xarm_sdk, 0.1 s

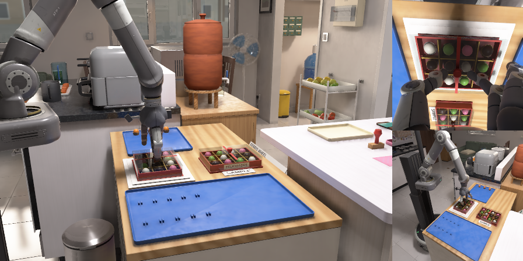R 491 -36 77, 2 -1 -100, 26 97 -1, 44, tips 0 -35 176, 30 112 167, 0 33 178, -30 112 167. Base. Camera -8 -1214 535, 47 83 -29, 87 -50 -1
arm.set_servo_cartesian([491.3, -36.1, 77.2, -179.6, 1.3, 164.8])
arm.set_gripper_position(246)
arm.move_thumb(0.0, -34.6, 175.7)
arm.move_index(30.3, 112.3, 166.9)
arm.move_middle(0.0, 32.8, 177.6)
arm.move_ring(-30.3, 112.3, 166.9)
base.move(0.0, 0.0, 0.0)

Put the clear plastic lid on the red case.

arm.set_servo_cartesian([491.4, -36.0, 77.2, -179.6, 1.3, 164.8])
arm.set_gripper_position(274)
arm.move_thumb(0.0, -37.6, 175.9)
arm.move_index(30.3, 123.4, 157.9)
arm.move_middle(0.0, 35.1, 177.8)
arm.move_ring(-30.3, 123.4, 157.9)
